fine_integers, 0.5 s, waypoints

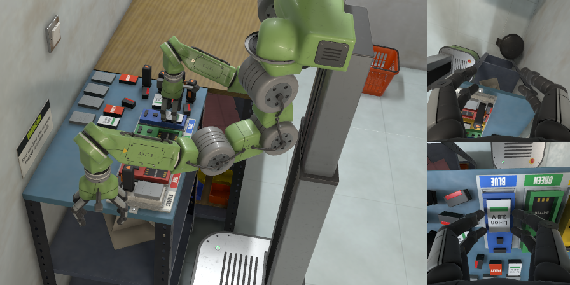R 374 -172 55, 0 0 -100, 1 100 0, 47, tips 18 -32 146, 18 31 146, -18 31 146, -18 -32 146. L 441 406 164, 0 0 -100, 96 27 0, 76, tips 18 46 146, 18 -46 147, -18 -46 147, -18 46 147. Base. Camera 127 1242 1226, 5 -74 -67, -99 -14 9
37377,-17152,5511,94,31391,-44,4742,1842,-3204,14594,1842,3138,14613,-1843,3133,14630,-1842,-3186,14636,44135,40595,16411,18922,25037,-11,7615,1840,4604,14623,1842,-4611,14651,-1842,-4614,14654,-1842,4624,14657,0,0,0

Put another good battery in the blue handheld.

36832,-20180,5950,95,31404,-42,5040,1842,-3284,14595,1842,3284,14613,-1842,3251,14630,-1842,-3282,14636,44136,40594,16416,18921,25034,-23,7678,1840,4605,14618,1842,-4670,14645,-1842,-4689,14649,-1842,4582,14654,-4,3,1
